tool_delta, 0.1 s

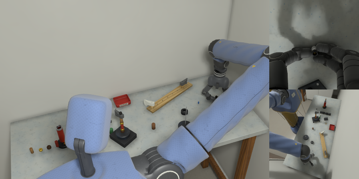R 377 1205 1328, 0 100 0, 95 0 -32, 3, tips 0 -15 158, 15 14 160, -15 8 158. Base. Camera 1211, -4 64 77, 100 5 0

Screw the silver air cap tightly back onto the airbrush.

R500500493500500500497t500504498i500495498m500500500 B500500500
